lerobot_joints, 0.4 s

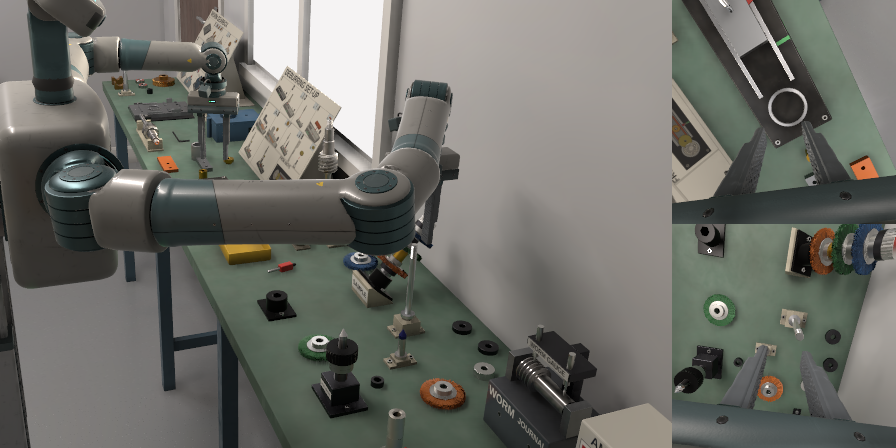R joints 96 34 -82 91 96 -102 -34, 647 -196 1073, -1 -1 -100, 100 2 -1, 44. L joints 100 86 -101 98 -89 88 -98, 474 622 955, 0 -1 -100, -94 35 0, 48. Torso joints 706. Base. Camera -14 -1385 1730, 35 83 -43, 93 -37 5
{"right_j1.pos": 96.1, "right_j2.pos": 34.5, "right_j3.pos": -82.2, "right_j4.pos": 90.6, "right_j5.pos": 95.6, "right_j6.pos": -101.7, "right_j7.pos": -34.3, "right_grip.pos": 35, "left_j1.pos": 99.7, "left_j2.pos": 85.6, "left_j3.pos": -101.2, "left_j4.pos": 98.3, "left_j5.pos": -89.1, "left_j6.pos": 88.3, "left_j7.pos": -98.2, "left_grip.pos": 38, "t1.pos": 706.1, "forward.pos": 0.0, "left.pos": 0.0, "turn_left.pos": 0.0}

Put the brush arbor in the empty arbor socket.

{"right_j1.pos": 95.3, "right_j2.pos": 30.8, "right_j3.pos": -82.0, "right_j4.pos": 86.8, "right_j5.pos": 93.9, "right_j6.pos": -100.6, "right_j7.pos": -38.7, "right_grip.pos": 35, "left_j1.pos": 94.1, "left_j2.pos": 86.4, "left_j3.pos": -102.4, "left_j4.pos": 85.2, "left_j5.pos": -89.3, "left_j6.pos": 81.7, "left_j7.pos": -102.0, "left_grip.pos": 38, "t1.pos": 706.1, "forward.pos": 0.0, "left.pos": 0.0, "turn_left.pos": 0.0}
